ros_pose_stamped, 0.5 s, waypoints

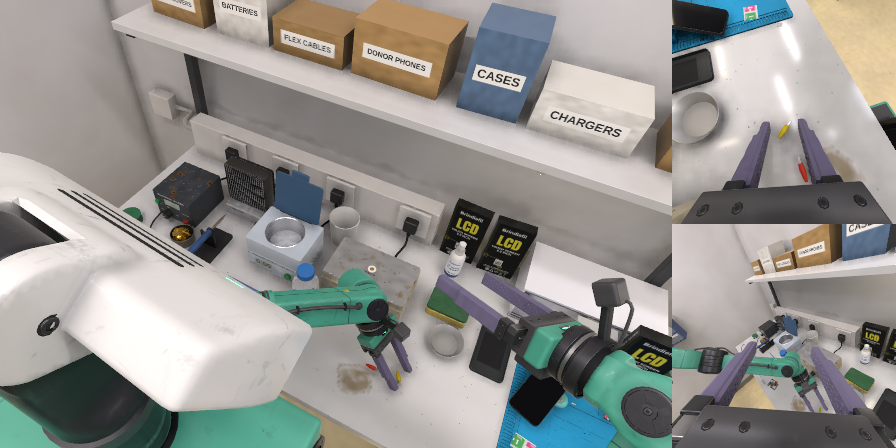R 397 -200 437, 49 81 -32, 70 -59 -41, 80. L 436 -158 15, -14 -56 -82, -97 24 0, 40. Camera 21 -170 905, 61 27 -75, 45 -89 5
right_pose: {position: {x: 0.3969, y: -0.2000, z: 0.4372}, orientation: {x: -0.779, y: -0.231, z: -0.433, w: 0.390}}
right_gripper: {position: 0.0800}
left_pose: {position: {x: 0.4361, y: -0.1582, z: 0.0152}, orientation: {x: 0.586, y: -0.751, z: 0.187, w: 0.238}}
left_gripper: {position: 0.0400}

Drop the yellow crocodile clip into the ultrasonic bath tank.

right_pose: {position: {x: 0.3971, y: -0.2006, z: 0.4370}, orientation: {x: -0.779, y: -0.231, z: -0.433, w: 0.390}}
left_pose: {position: {x: 0.4367, y: -0.1581, z: 0.0158}, orientation: {x: 0.586, y: -0.751, z: 0.186, w: 0.239}}
left_gripper: {position: 0.0000}
